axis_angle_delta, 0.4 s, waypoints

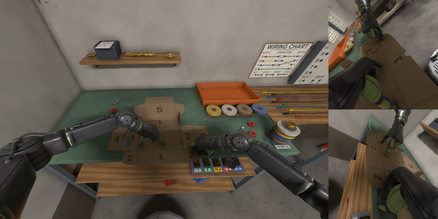R 401 -187 -2, 7 14 -99, 45 88 15, 9, tips 18 30 106, 18 65 107, 6 44 75, -10 40 66, -21 39 60. L 451 41 13, 1 0 -100, -2 100 0, 72, tips 16 13 122, 16 -104 124, 6 -44 74, -10 -40 66, -21 -39 60. Base. Camera 101 -4 594, 72 -3 -69, -5 -100 0

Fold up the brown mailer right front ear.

right position: 0.0 1.3 -0.4; rotation: 0.60 0.78 0.17 0.3; gripper: 1.3; thumb: 0.0 -0.3 0.2; index: 0.0 0.0 0.0; middle: 0.0 0.0 0.0; ring: 0.0 0.0 0.0; little: 0.1 0.0 0.0
left position: -0.2 0.2 -1.2; rotation: 0.97 0.21 0.09 1.9; gripper: 5.4; thumb: 0.2 -0.5 0.1; index: 0.0 1.3 0.3; middle: 0.0 0.0 0.1; ring: 0.0 0.0 0.0; little: 0.1 0.0 0.0
base: 0.0 0.0 0.0
